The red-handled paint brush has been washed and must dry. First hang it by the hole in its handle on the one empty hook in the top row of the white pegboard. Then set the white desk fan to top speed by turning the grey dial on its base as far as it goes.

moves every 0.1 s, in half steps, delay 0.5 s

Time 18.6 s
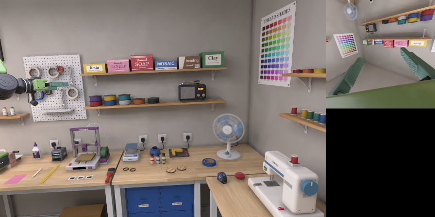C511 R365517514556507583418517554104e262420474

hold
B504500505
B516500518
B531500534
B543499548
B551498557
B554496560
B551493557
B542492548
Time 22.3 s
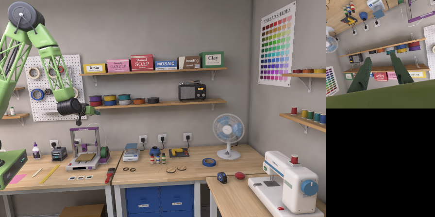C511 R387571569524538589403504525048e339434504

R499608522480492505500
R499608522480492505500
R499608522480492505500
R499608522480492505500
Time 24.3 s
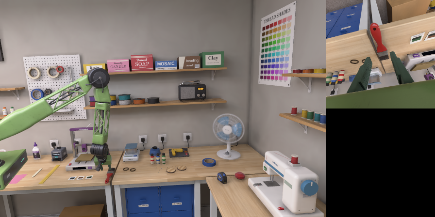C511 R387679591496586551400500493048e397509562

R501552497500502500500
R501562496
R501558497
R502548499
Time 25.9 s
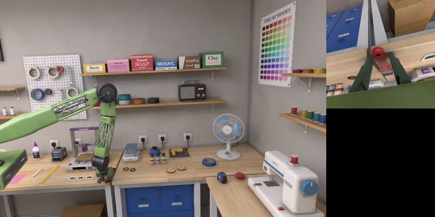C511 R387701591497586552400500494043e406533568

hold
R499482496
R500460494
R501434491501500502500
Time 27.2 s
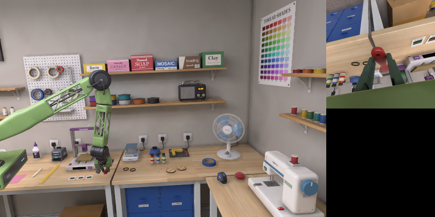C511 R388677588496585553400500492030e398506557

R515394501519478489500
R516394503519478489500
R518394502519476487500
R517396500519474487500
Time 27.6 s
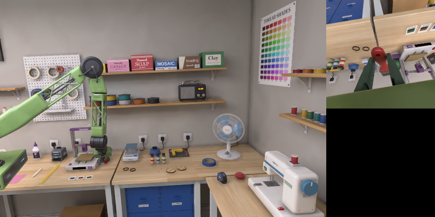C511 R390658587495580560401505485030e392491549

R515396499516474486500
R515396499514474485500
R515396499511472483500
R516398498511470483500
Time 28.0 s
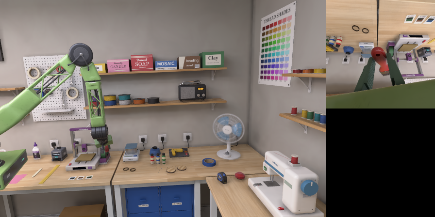C511 R393634588491572569406516471030e383475537

R516400497509470482500
R514402497506472481500
R512408498504472482500
R512418498503474484500
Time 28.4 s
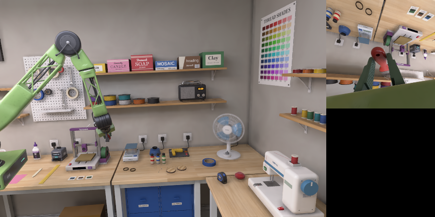C511 R396611588484565575416531455030e372461527

R510440499502482489500
R506460498501488491500
R504482499
R503494501
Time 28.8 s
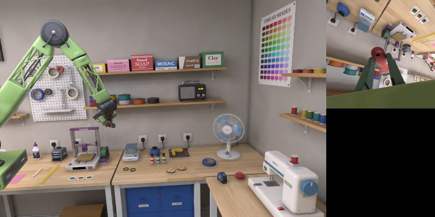C511 R400587587475563573435546439030e357447519

R501500502500500500500
hold
R500500500
B500500504
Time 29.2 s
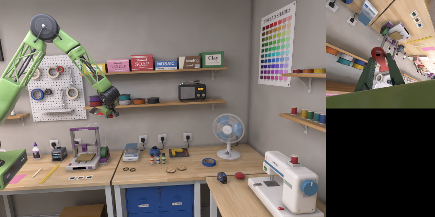C511 R402576586472565570447551432030e352444518

B500500511
B500500520
B500500529
B500500537
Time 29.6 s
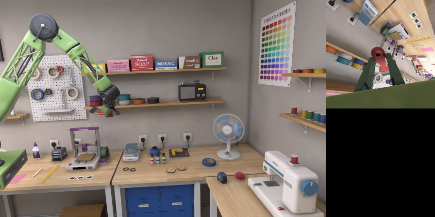C511 R402575586472566570448551431030e352443518

B500500544
B500500550
B500500557
B500500563
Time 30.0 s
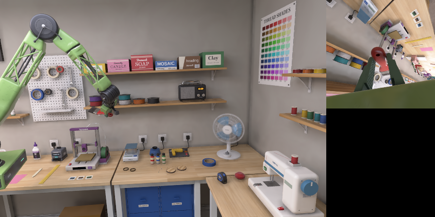C511 R399575591469565569451551430030e351443521

B500500568
B500500572
B500500576
B500500579
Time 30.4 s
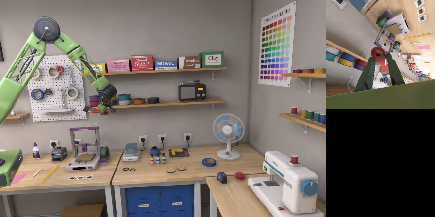C511 R383575609461566565460551424030e345443534

B500500581
B500501582
B500501582
B500500582
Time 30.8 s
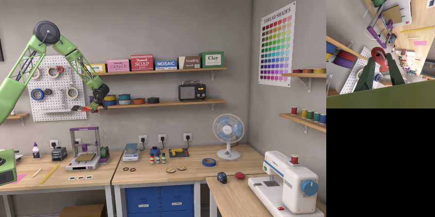C511 R355575634448566555476551417030e332443552

B500499581
B500500578
B500500575
B500500571
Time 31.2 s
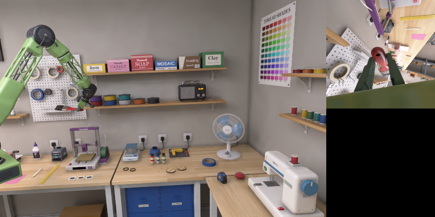C511 R314575655437566541497551414030e313443570

B500500567
B500500561
B500500556
B500500549
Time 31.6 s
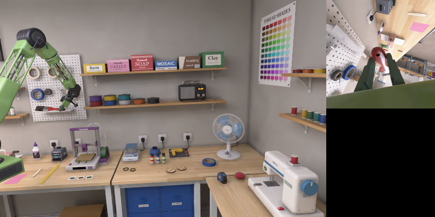C511 R270575665429566524518551416030e289443583

B500500542
B500500534
B500500526
B500500518
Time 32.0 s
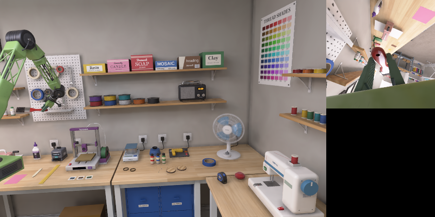C511 R232575666425566509535551421030e268443589

B500500510
hold
hold
hold
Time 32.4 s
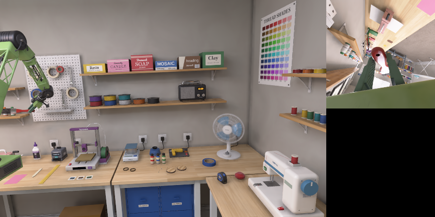C511 R208575662425566499545551427030e254443590

hold
hold
R502484499503494497500
R502464499507488497500
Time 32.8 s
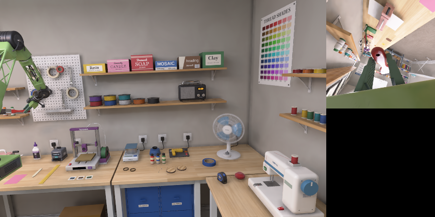C511 R202575660425566496548551428030e250443590

R502442496511482494500
R503428497512478490500
R504418502516474487500
R505416503517474486500
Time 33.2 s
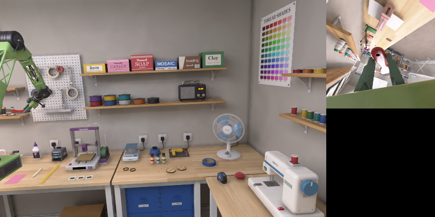C511 R202575660425566496548551429030e250443590

R508416504517476483500
R509416505517476483500
R509416508516476482500
R510418512516478479500
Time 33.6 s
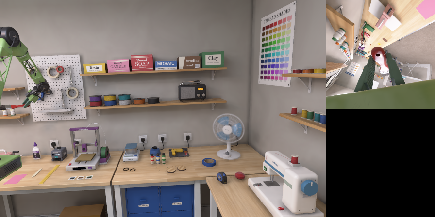C511 R202561660430571492561553442030e249439582

R511418514516480479500
R511414514516480479500
R514416517517482476500
R515416522518484475500
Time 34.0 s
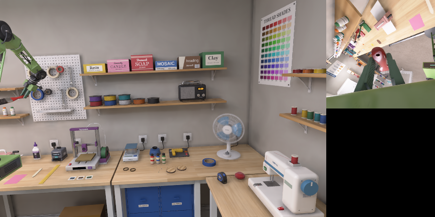C511 R204543661441580490577551462030e247432570

R516412523518484475500
R519412523517486473500
R520412528516490472500
R518410529519492472500
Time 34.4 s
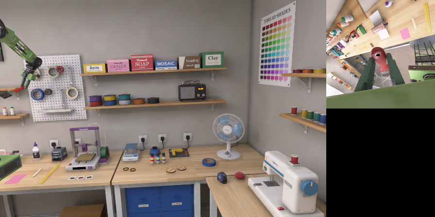C511 R207524664457590492589541481030e244429561

R519412531517492473500
R520422528516494475500
R514442524512498480500
R510460515508500488500
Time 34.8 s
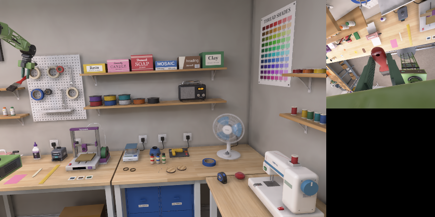C511 R212503670479598502598521497030e241426555

R506480508505500493500
hold
R498500501
hold
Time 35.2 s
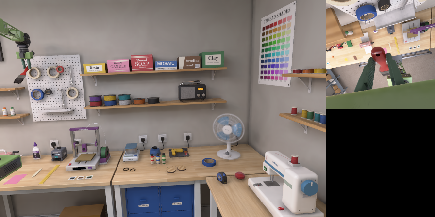C511 R215487676495599513600504503030e240426554

R500500503
R503502513493500501500
R507504528484498500500
R513508548479498499500
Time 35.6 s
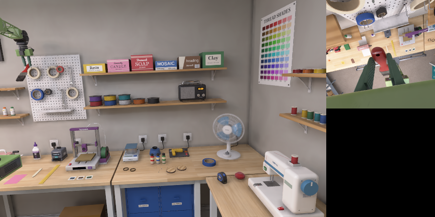C511 R216483677500599516600500503030e239426554

R517510556476500499500
R514508546479500499500
R509504531484500500500
R503500513492500499500
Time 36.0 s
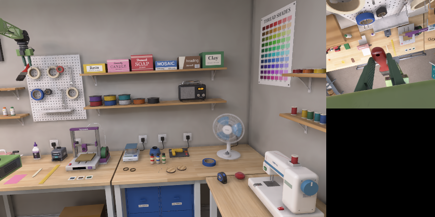C511 R217483679499599512600500503030e239427556

hold
R500500500
hold
hold
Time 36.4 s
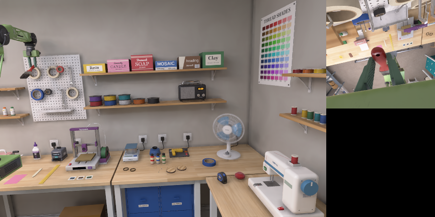C511 R219485689500600496600500503030e237436576

hold
R500494513
R500488528
R498494535
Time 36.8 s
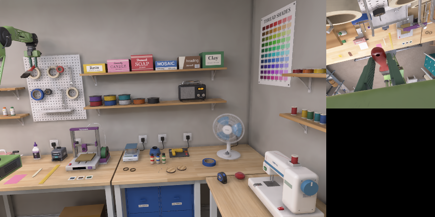C511 R220485690500600494600500503030e237438581

R498500530
R500504516
R500510510
R499514508
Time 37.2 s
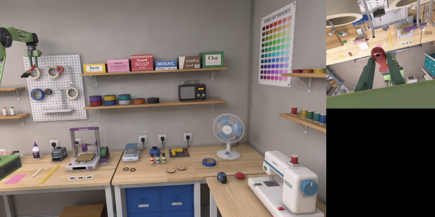C511 R220484692500600494600500503030e237439582

R499516508
R500518510
R502516509
R501510504
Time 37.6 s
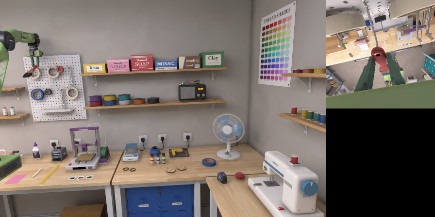C511 R219484697500600494600500503030e236443589

hold
hold
hold
R500502503506500501500
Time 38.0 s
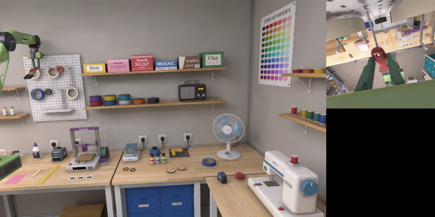C511 R219488699500600494600500503030e236444590

R499506506513500500500
R499506506518500501500
R498506507524500501500
R499506508528500500500
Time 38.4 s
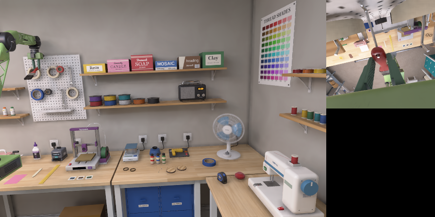C511 R219489700500600494600500503030e236444591

R501504507528500500500
R500504510528500500500
R499504511528500500500
R498502510527500501500
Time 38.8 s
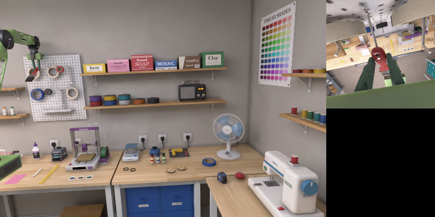C511 R219490701500600505600500503030e236442586

R500502510527500501500
R500504513528500500500
R499502511528500500500
R499500508527498501500
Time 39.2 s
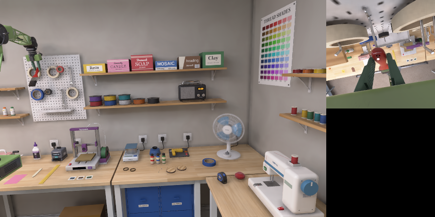C511 R219492703500597526600499503030e238435574

R500502510527500501500
R502502512527500501500
R499502511528500500500
R500500510528500500500
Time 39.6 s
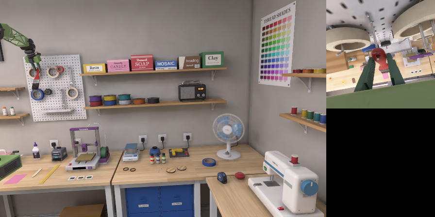C511 R219493706499589546600499503030e239430564

R500498510527500501500
R500500510527500501500
R500502513524500501500
R498500514516500500500
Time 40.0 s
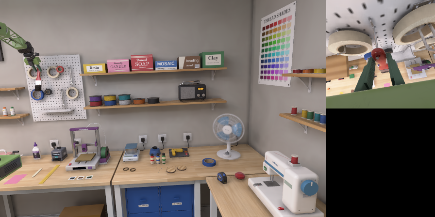C511 R219493708498577563600500503030e240427556

R500502516
R500502513
hold
hold
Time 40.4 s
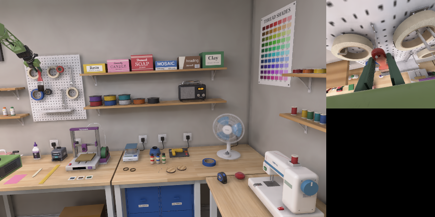C511 R219493711498563578600500503030e240425551

hold
R500502500500500500516
hold
hold
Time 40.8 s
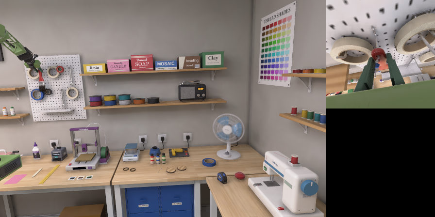C511 R219493713498559581600500503030e240426552

hold
R500500497
R501502479
R503508459
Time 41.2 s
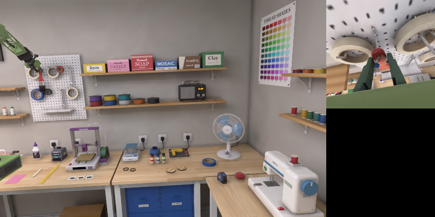C511 R219493713498559581600500503039e240426552

R508516440500502500500
R512528429497504500500
R520546430494506499500
R528562436493508498500
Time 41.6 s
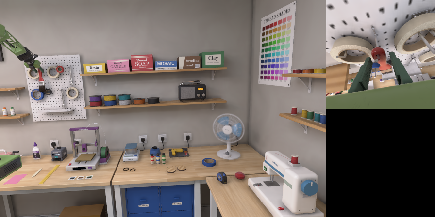C511 R219494713498559581600500503046e240425552

R538580449492510499500
R543590458490512500500
R547596462489514499500
R548598464489514499500
